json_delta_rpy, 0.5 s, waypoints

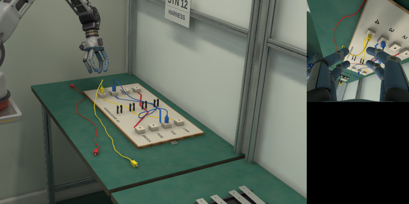R 772 222 150, -4 -48 -88, 90 37 -24, 39, tips 18 -27 146, 18 27 146, -18 28 146, -18 -28 146. Base. Camera 54 -1577 817, 45 80 -39, 88 -48 4

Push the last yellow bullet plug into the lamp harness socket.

{"arm": {"position": {"x": -32.0, "y": -141.2, "z": 61.9}, "rotation": {"roll": 2.7, "pitch": 24.5, "yaw": 24.6}, "thumb": {"thumb_x": 0.0, "thumb_y": 0.8, "thumb_z": -0.1}, "index": {"index_x": 0.0, "index_y": -0.5, "index_z": -0.1}, "middle": {"middle_x": 0.0, "middle_y": -0.4, "middle_z": -0.5}, "ring": {"ring_x": 0.0, "ring_y": 0.5, "ring_z": -0.7}}}
